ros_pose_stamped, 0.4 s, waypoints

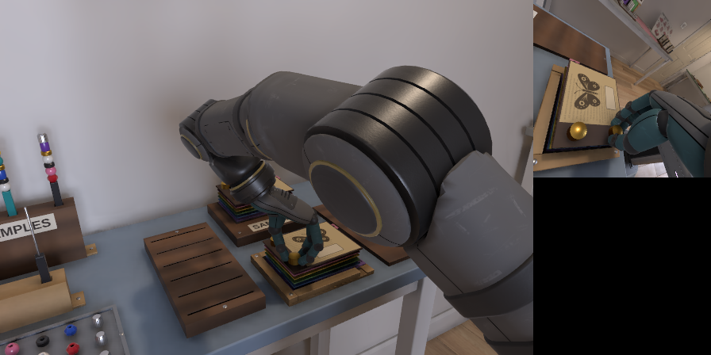R 495 -33 58, 0 -1 -100, -69 -72 1, 10, tips 11 28 105, 20 49 105, 5 52 105. Base. Camera 99 268 399, 77 -50 -40, -55 -84 -2
pose: {position: {x: 0.4952, y: -0.0328, z: 0.0583}, orientation: {x: 0.928, y: -0.372, z: 0.003, w: 0.005}}
gripper: {position: 0.0104}
thumb: {thumb_x: 0.0111, thumb_y: 0.0278, thumb_z: 0.1047}
index: {index_x: 0.0203, index_y: 0.0493, index_z: 0.1053}
middle: {middle_x: 0.0054, middle_y: 0.0523, middle_z: 0.1055}
base: {forward: 0.0000, left: 0.0000, turn_left: 0.000}

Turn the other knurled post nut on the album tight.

pose: {position: {x: 0.4943, y: -0.0328, z: 0.0579}, orientation: {x: 0.891, y: -0.453, z: 0.001, w: 0.002}}
gripper: {position: 0.0180}
thumb: {thumb_x: 0.0127, thumb_y: 0.0229, thumb_z: 0.1048}
index: {index_x: 0.0197, index_y: 0.0550, index_z: 0.1055}
middle: {middle_x: 0.0053, middle_y: 0.0567, middle_z: 0.1053}
base: {forward: 0.0000, left: 0.0001, turn_left: 0.000}
